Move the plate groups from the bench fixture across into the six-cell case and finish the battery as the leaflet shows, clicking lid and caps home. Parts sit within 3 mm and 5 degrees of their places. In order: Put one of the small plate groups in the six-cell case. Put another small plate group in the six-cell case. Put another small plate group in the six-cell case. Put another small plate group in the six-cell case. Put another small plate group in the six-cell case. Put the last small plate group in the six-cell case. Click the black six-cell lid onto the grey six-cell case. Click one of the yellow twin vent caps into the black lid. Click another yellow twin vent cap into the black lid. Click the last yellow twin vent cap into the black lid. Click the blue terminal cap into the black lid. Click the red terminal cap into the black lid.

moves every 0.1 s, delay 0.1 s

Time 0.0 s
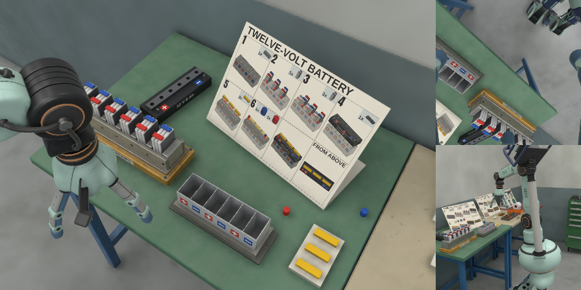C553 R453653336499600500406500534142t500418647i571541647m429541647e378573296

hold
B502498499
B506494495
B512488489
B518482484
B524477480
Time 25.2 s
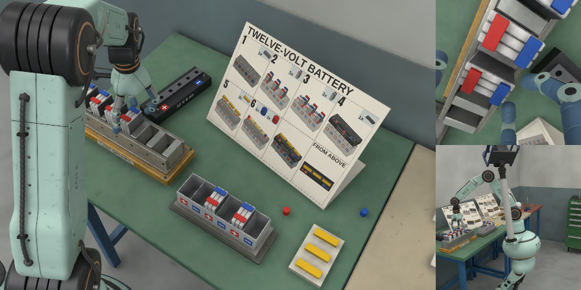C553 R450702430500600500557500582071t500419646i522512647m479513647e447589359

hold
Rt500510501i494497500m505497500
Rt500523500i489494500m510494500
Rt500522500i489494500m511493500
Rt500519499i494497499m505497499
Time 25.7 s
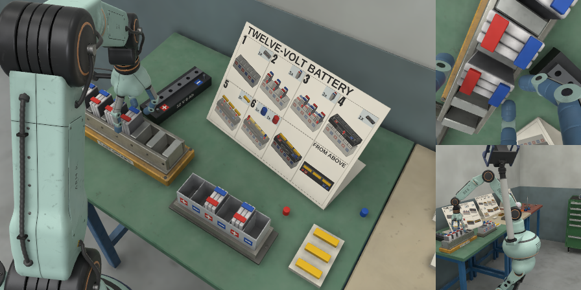C553 R450702430500600500557500582057t500431648i517510647m483510647e447589359

Rt500504499i497498499
Rt500512500i488491493m512492493
Rt500522498i478484483m523484484
Rt500532496i472481477m528481478
R500497500t500533496i479482481m520483482
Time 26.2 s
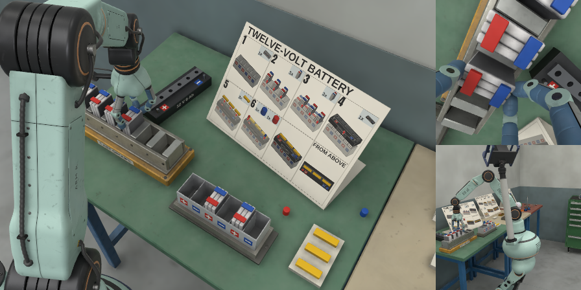C553 R450703430500600500557500582036t500441646i506507644m494507644e447589359

R500488500i480483483m519483483
R500475500t500531496i481482483
R500463499m518482483
R502455497
R511460487i482481483
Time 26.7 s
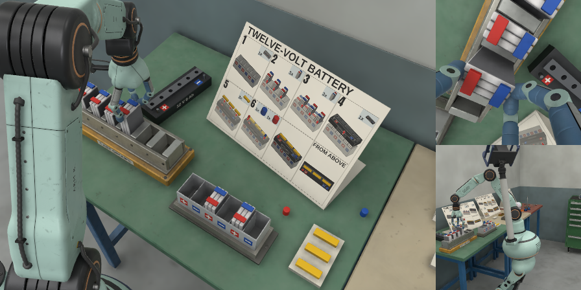C553 R450691430500600501557500582035t500441646i506507644m495507644e446585352

R522471474499500500500
R532486463m517481483
R537496458
R540501456
R540502455i483480484m516481484
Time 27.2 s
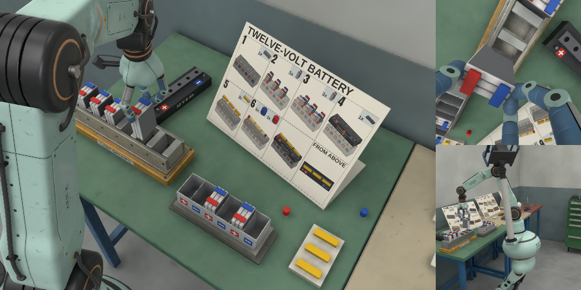C553 R463681415500600501557500582035t500441646i506507644m495506644e448579339

R540503454
R539502456
R536503459t500531496i485480484m515481485
R532505463
R520510477
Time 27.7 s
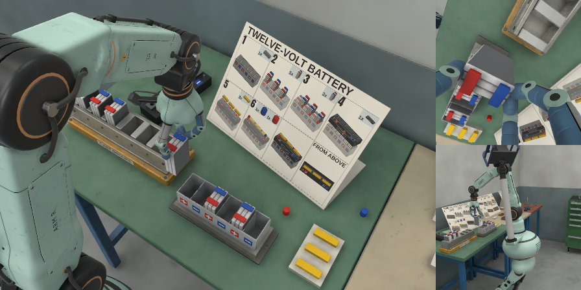C553 R486683389499600501557499582035t500441646i506506644m494506644e448575324

R509513489
R503509497i486480485m514480485
R501503499
hold
Ri487480486m513480486
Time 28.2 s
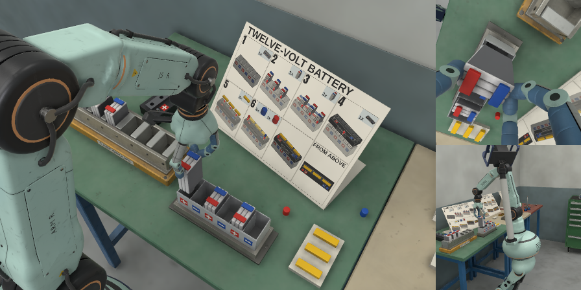C553 R490688384500600500557500582035t500440646i506506644m494506644e449575325

R500500500
R500506501499501500500
R501513501
R501520501499500500500t500531496i488479486m512480487
R501525500
